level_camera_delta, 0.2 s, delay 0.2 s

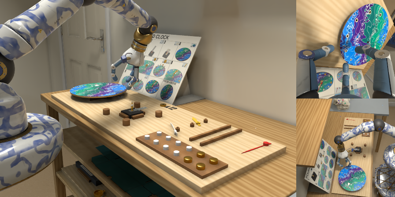R -101 268 1180, -40 91 14, -52 -35 78, 58, tips 0 -41 145, 30 17 141, -30 18 141. Base. Camera 355, 0 28 96, 100 1 0

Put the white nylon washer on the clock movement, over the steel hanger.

R492521501532453505507t500500498i505503501m495502501 B500500500
